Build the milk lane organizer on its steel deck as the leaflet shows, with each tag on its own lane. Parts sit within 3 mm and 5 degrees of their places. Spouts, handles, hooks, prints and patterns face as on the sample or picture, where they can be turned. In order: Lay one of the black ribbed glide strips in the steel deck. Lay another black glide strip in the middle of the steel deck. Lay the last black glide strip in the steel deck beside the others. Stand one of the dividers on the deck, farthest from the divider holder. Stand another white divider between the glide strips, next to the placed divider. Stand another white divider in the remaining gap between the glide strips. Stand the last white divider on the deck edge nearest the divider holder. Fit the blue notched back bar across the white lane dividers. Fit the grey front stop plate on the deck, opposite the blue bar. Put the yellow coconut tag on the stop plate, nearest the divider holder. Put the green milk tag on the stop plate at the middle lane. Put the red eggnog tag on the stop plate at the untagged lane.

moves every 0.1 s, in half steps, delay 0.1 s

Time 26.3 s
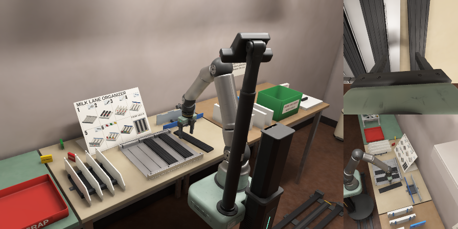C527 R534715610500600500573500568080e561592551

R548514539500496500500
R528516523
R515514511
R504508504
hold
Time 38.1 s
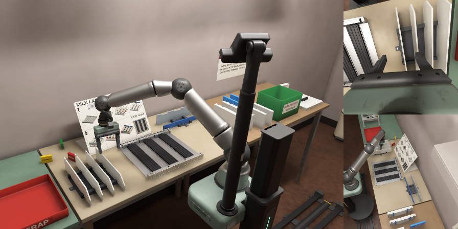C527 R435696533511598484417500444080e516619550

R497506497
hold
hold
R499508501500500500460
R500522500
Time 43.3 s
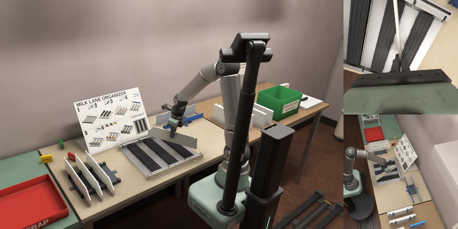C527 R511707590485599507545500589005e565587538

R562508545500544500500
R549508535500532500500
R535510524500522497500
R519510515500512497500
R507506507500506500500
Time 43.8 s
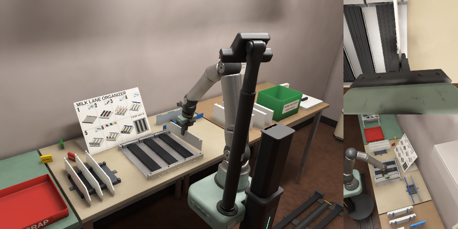C527 R527709602490599512578501563005e567587541

R503502503
hold
hold
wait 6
R500502500
R500506500
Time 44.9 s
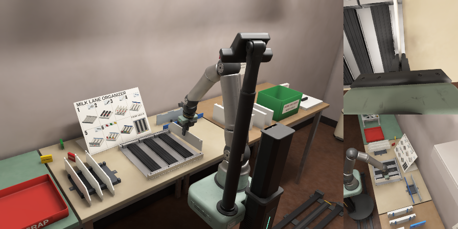C527 R529710603491599512580500559005e566587542

R500508500
R500510500
R500510500
R499508501
R499506501
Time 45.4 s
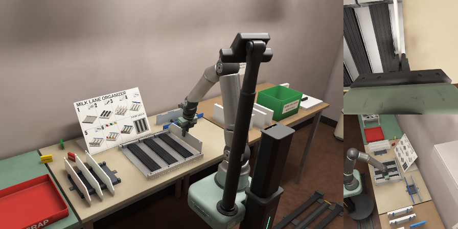C527 R529712604491599512580500559005e566588543

R496506504
R496508504
R499508501
R500510500501500501500
R500510500
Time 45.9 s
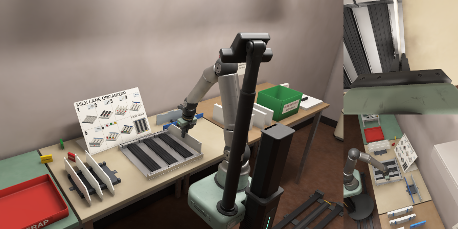C527 R529715604491599513580500559005e564589545

R500510500
R500510500501500501500
R500510497
R500510497503500503500
R500510497503500503500
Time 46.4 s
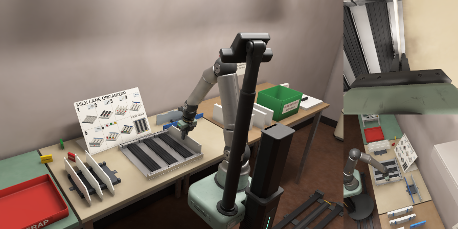C527 R529718604490598514580500559005e564590547

R501508499
R501506499
hold
hold
R500500500
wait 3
R500500500500500500535
hold
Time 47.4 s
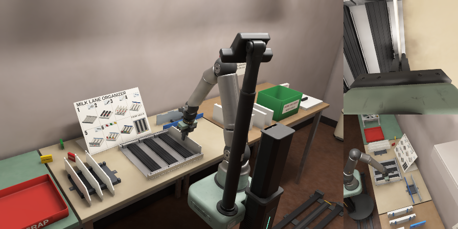C527 R529719604488598515580500559005e564590547

hold
hold
hold
R500494500
R501484499
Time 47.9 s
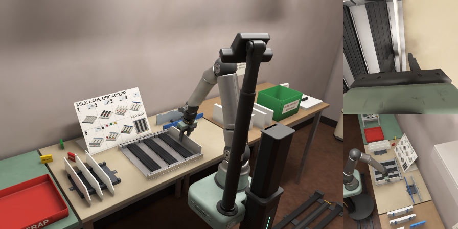C527 R529719604488598515580500559040e564590547

R500458497
R497434497500496500500
R484418488500482500500
R465414476500466500500
R442430460500452500500
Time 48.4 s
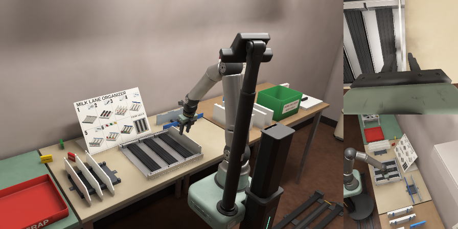C527 R527705603487598515577500564040e569586537

R425454446500444500500
R417476439500440500500
R419490438500436500500
R422498440500436500500
R424500443497438500500
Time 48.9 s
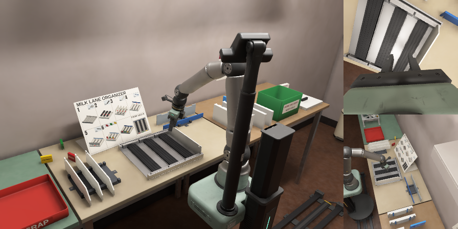C527 R508693588482598507533500594040e570584530

R429502444499436501500
R432502447500436500500
R432500447500438500500
R433500449500438500500
R436500448499436501500
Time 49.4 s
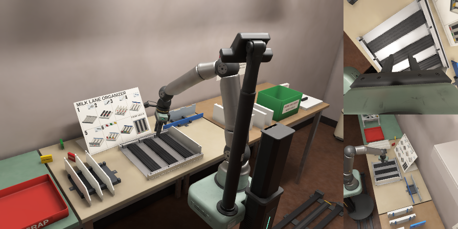C527 R488693573482598495473500596040e563586536

R437500450499436501500
R436500451500438500500
R437500450500438500500
R437500450500436500500
R436500451500438500500
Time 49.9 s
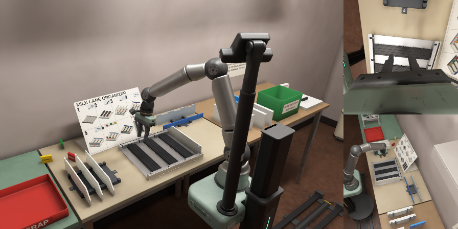C527 R470693559488598485423500563040e552592543

R435500450499438501500
R435500450499438501500
R432500447501436501500
R429502444501436501500
R426502442500438500500
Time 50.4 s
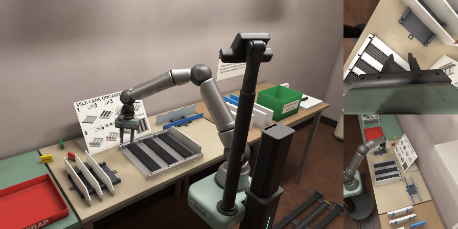C527 R452693545499598481400500507040e536602549

R423500442500440500500
R420502442500442500500
R422506443499448501500
R435512453499460501500
R451514462501470501500
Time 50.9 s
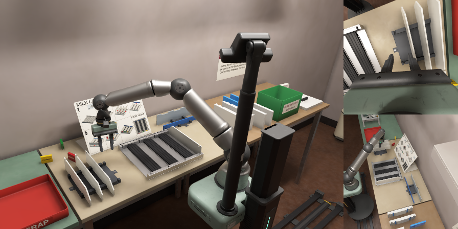C527 R433693531509598483410500456040e514620546

R468514476501482501500
R484514488500490500500
R494508497
hold
hold
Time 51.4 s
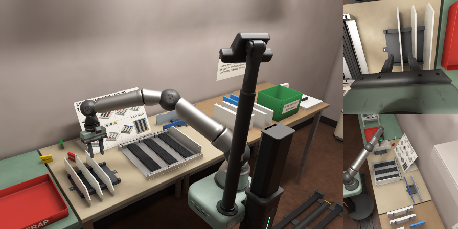C527 R423697524512598485421500438040e505629541

hold
R500510500
R500522500
R499540501
R499556501
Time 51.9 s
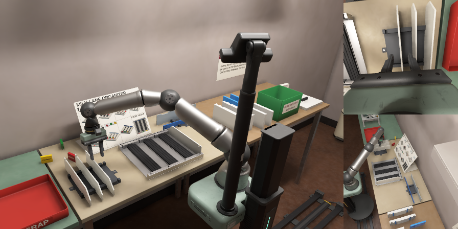C527 R423701523512598485421500439040e505629541

R500564500
R501562501
R501550501
R500540500
R499524499
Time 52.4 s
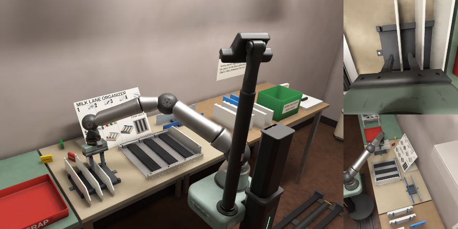C527 R423716524512598485421500439040e503635543

R501516499
hold
R500502500
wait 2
R500500500500500500460
hold
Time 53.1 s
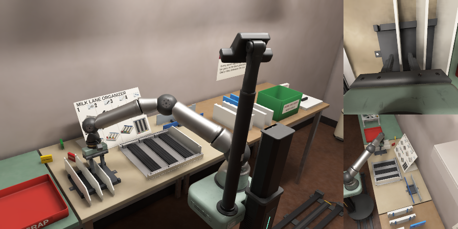C527 R423719524512598485421500439040e502636543

hold
hold
hold
R500490500
R500478500
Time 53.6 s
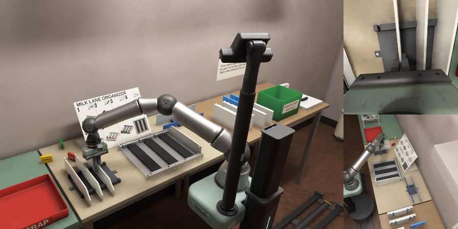C527 R423719524512598485421500439005e502636543

R501456501500502500500
R507438507500508500500
R528430520500528500500
R548434534500548500500
R561448546500558500500
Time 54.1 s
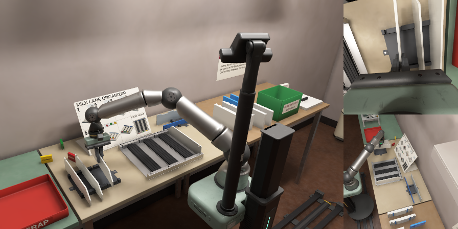C527 R427705527509598484413500451005e507628544

R562466547500560500500
R561478546500562500500
R560484545500562500500
R557488542501560499500
R554492542501560499500
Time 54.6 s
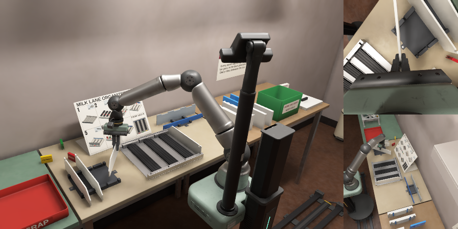C527 R444697539498598481400499508005e527608548

R552494541500560500500
R552494541499560499500
R551496539500560497500
R549498541501562499500
R549498541501560499500
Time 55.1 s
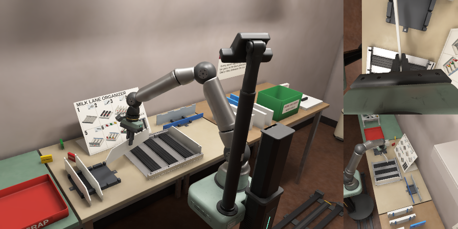C527 R458696550489598486422500562005e542597544

R549498541501560499500
R551500539500560500500
R551500539500560500500
R552502541501560499500
R552502541500560497500
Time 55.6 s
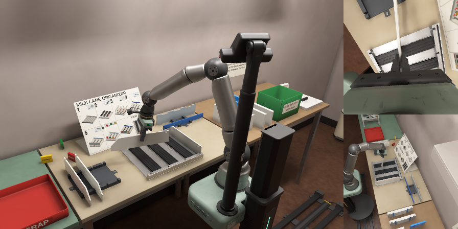C527 R472696561483598494470500595005e552590538

R554502539500560497500
R557504542501562499500
R558506543500562500500
R560510545500560500500
R562514547500560497500
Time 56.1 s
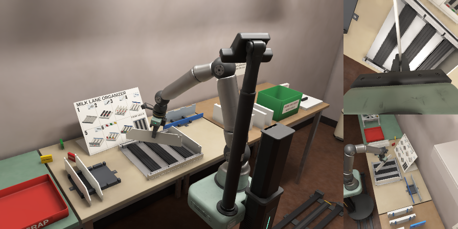C527 R488697573484599504528501596005e559586532

R564516549500560497500
R565524547500556500500
R560532545500550500500
R544536532500540500500
R528536520500528500500
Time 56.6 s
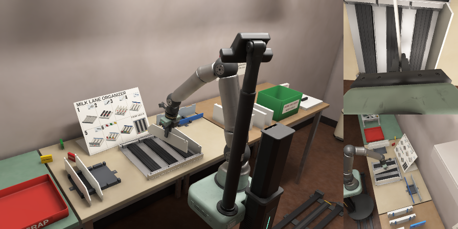C527 R505704586489599511573501569005e562586533

R513528509501516499500
R506518503501508499500
R501508499500504500500
hold
hold
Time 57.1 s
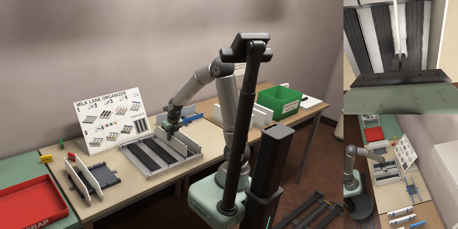C527 R508710587490599513580500559005e559587536

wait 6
R500502500
R500506500
R500508500
R500510500
R500510500
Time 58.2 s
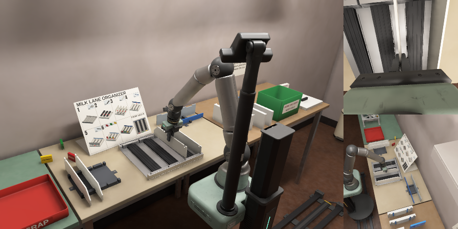C527 R508711587490599513580500560005e558588536

R499508501
R499506501
R496506504
R496506504
R499508501
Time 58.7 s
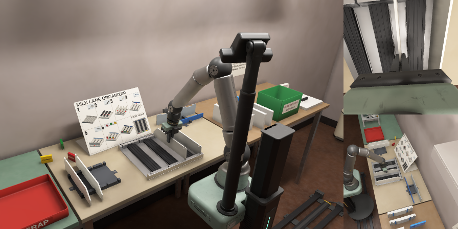C527 R507713588490599513580500559005e556589538

R500510500
R500512500
R500510500
R500508500501500501500
R501510499503500503500
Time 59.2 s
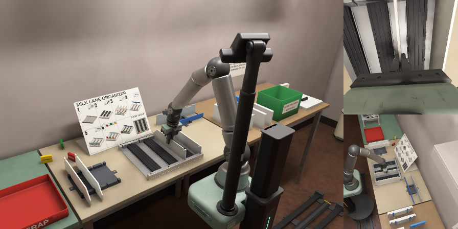C527 R507716588490599513580500560005e555589539

R501510499503500503500
R501510499
R501508499501500501500
R501506499
hold
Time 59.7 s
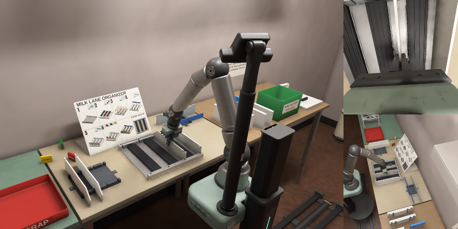C527 R507718588488598515580500559005e554590540

hold
R500500500
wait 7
R500500500500500500535
hold
hold
hold
hold
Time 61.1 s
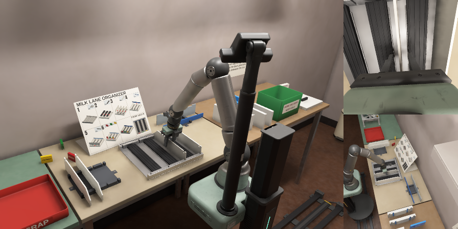C527 R507718588488598515580500559040e554590540

R500494500
R501484499
R500460497
R499436499
R484418488499500499500
